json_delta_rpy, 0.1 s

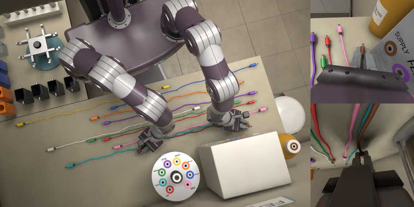R 428 -141 35, 23 -63 -75, 94 34 0, 14. L 523 340 51, 44 62 -65, 84 -54 5, 14. Base. Camera 438 -78 1343, -13 6 -99, 41 91 0

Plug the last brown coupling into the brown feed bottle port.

{"right": {"position": {"x": -10.5, "y": 18.6, "z": 9.0}, "rotation": {"roll": 1.3, "pitch": -1.0, "yaw": 2.8}, "grip": 0.00}, "left": {"position": {"x": -4.8, "y": 2.8, "z": 19.3}, "rotation": {"roll": -4.5, "pitch": -2.7, "yaw": 2.6}, "grip": 0.00}}
